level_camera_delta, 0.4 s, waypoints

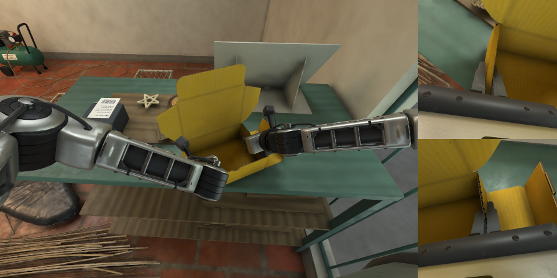R 133 481 422, -30 71 64, 91 1 42, 2. L -57 470 309, -29 71 65, 91 0 41, 9. Base. Head -12 49. Camera 1330, 0 75 66, 100 0 0

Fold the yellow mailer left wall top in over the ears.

R500505501503499502498 L497511502501500501499 B500500500 E500499
